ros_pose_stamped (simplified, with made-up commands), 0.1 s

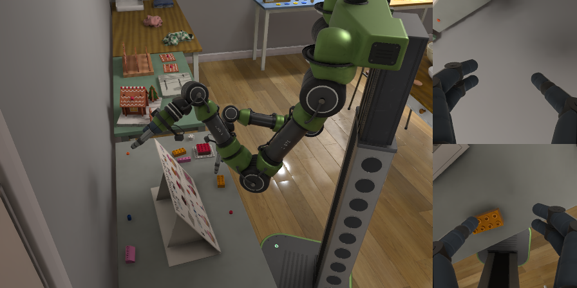R 456 -59 810, 15 5 -99, 8 -100 -4, 71, tips 0 -45 145, 12 44 146, -12 43 146. L 617 291 1159, 71 0 -71, 6 100 6, 70, tips 0 44 145, 12 -43 146, -12 -43 146. Base. Camera 115 1151 1843, 23 -78 -59, -96 -28 0
right_pose: {position: {x: 0.4563, y: -0.0588, z: 0.8100}, orientation: {x: -0.996, y: -0.037, z: -0.074, w: 0.023}}
right_gripper: {position: 0.0712}
right_thumb: {thumb_x: 0.0000, thumb_y: -0.0447, thumb_z: 0.1450}
right_index: {index_x: 0.0115, index_y: 0.0438, index_z: 0.1460}
right_middle: {middle_x: -0.0115, middle_y: 0.0435, middle_z: 0.1462}
left_pose: {position: {x: 0.6172, y: 0.2911, z: 1.1586}, orientation: {x: 0.039, y: 0.923, z: 0.017, w: 0.382}}
left_gripper: {position: 0.0702}
left_thumb: {thumb_x: 0.0000, thumb_y: 0.0443, thumb_z: 0.1448}
left_index: {index_x: 0.0115, index_y: -0.0429, index_z: 0.1455}
left_middle: {middle_x: -0.0115, middle_y: -0.0431, middle_z: 0.1459}
base: {forward: 0.0000, left: 0.0000, turn_left: 0.000}

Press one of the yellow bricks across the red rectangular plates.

right_pose: {position: {x: 0.4433, y: -0.0343, z: 0.8033}, orientation: {x: -0.992, y: -0.120, z: -0.032, w: 0.010}}
right_gripper: {position: 0.0714}
right_thumb: {thumb_x: 0.0000, thumb_y: -0.0451, thumb_z: 0.1450}
right_index: {index_x: 0.0115, index_y: 0.0439, index_z: 0.1459}
right_middle: {middle_x: -0.0115, middle_y: 0.0427, middle_z: 0.1454}
left_pose: {position: {x: 0.6170, y: 0.2910, z: 1.1587}, orientation: {x: 0.039, y: 0.923, z: 0.017, w: 0.383}}
left_gripper: {position: 0.0707}
left_thumb: {thumb_x: 0.0000, thumb_y: 0.0446, thumb_z: 0.1448}
left_index: {index_x: 0.0115, index_y: -0.0433, index_z: 0.1455}
left_middle: {middle_x: -0.0115, middle_y: -0.0432, middle_z: 0.1459}
base: {forward: 0.0000, left: -0.0002, turn_left: 0.000}
